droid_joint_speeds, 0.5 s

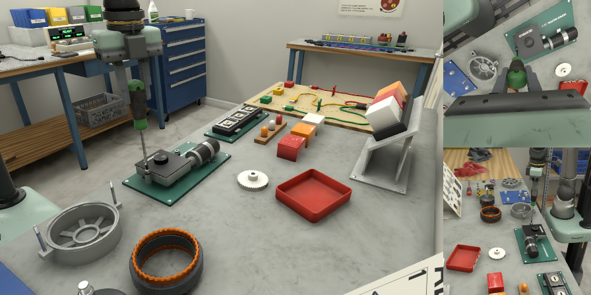R joints -43 5 4 89 0 86 67, 331 318 227, 0 0 -100, 33 94 0, 31. Torso joints 365. Base. Camera 784 -44 415, -50 72 -48, 82 57 0

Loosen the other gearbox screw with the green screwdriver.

[0.11, -0.01, 0.12, 0.01, -0.01, 0.01, -2.17, 0.80, 0.000, 0.000, 0.000, 0.000]
